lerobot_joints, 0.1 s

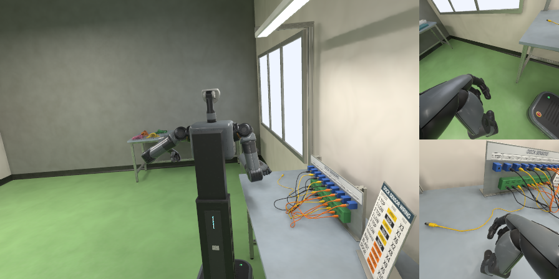R joints -23 13 -20 124 -29 -104 145, 354 -333 96, 45 -8 -89, -54 -82 -20, 12, tips 17 27 108, 26 66 109, 6 44 75, -13 40 66. L joints -20 58 19 120 80 -84 -2, 381 412 194, -38 -16 -91, -89 35 31, 13, tips 18 -26 108, 26 -67 108, 6 -44 75, -13 -41 67. Torso joints 810. Base. Camera -1665 -357 849, 95 21 -22, 20 -98 -9
{"right_j1.pos": -23.4, "right_j2.pos": 13.1, "right_j3.pos": -20.3, "right_j4.pos": 123.7, "right_j5.pos": -28.7, "right_j6.pos": -104.3, "right_j7.pos": 145.4, "right_grip.pos": 13, "right_thumb_x.pos": 16.9, "right_thumb_y.pos": 26.5, "right_thumb_z.pos": 107.8, "right_index_x.pos": 25.7, "right_index_y.pos": 66.4, "right_index_z.pos": 108.6, "right_middle_x.pos": 5.6, "right_middle_y.pos": 44.1, "right_middle_z.pos": 74.5, "right_ring_x.pos": -13.1, "right_ring_y.pos": 40.4, "right_ring_z.pos": 66.2, "left_j1.pos": -20.3, "left_j2.pos": 58.3, "left_j3.pos": 18.9, "left_j4.pos": 119.7, "left_j5.pos": 80.0, "left_j6.pos": -84.1, "left_j7.pos": -2.1, "left_grip.pos": 13, "left_thumb_x.pos": 17.6, "left_thumb_y.pos": -26.0, "left_thumb_z.pos": 107.5, "left_index_x.pos": 25.8, "left_index_y.pos": -66.8, "left_index_z.pos": 108.5, "left_middle_x.pos": 5.6, "left_middle_y.pos": -44.0, "left_middle_z.pos": 74.9, "left_ring_x.pos": -13.1, "left_ring_y.pos": -40.7, "left_ring_z.pos": 67.0, "t1.pos": 810.1, "forward.pos": 0.0, "left.pos": 0.0, "turn_left.pos": 0.0}

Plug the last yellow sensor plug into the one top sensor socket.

{"right_j1.pos": -16.8, "right_j2.pos": 15.4, "right_j3.pos": -14.2, "right_j4.pos": 118.6, "right_j5.pos": -23.0, "right_j6.pos": -102.5, "right_j7.pos": 142.0, "right_grip.pos": 13, "right_thumb_x.pos": 16.7, "right_thumb_y.pos": 26.5, "right_thumb_z.pos": 107.8, "right_index_x.pos": 26.0, "right_index_y.pos": 66.8, "right_index_z.pos": 108.5, "right_middle_x.pos": 5.6, "right_middle_y.pos": 44.0, "right_middle_z.pos": 74.1, "right_ring_x.pos": -13.4, "right_ring_y.pos": 40.2, "right_ring_z.pos": 65.6, "left_j1.pos": -20.3, "left_j2.pos": 58.3, "left_j3.pos": 19.0, "left_j4.pos": 119.7, "left_j5.pos": 80.1, "left_j6.pos": -84.2, "left_j7.pos": -2.1, "left_grip.pos": 14, "left_thumb_x.pos": 17.5, "left_thumb_y.pos": -26.0, "left_thumb_z.pos": 107.1, "left_index_x.pos": 26.0, "left_index_y.pos": -67.2, "left_index_z.pos": 108.5, "left_middle_x.pos": 5.6, "left_middle_y.pos": -43.4, "left_middle_z.pos": 74.3, "left_ring_x.pos": -13.3, "left_ring_y.pos": -40.1, "left_ring_z.pos": 66.5, "t1.pos": 809.5, "forward.pos": 0.0, "left.pos": 0.0, "turn_left.pos": 0.0}
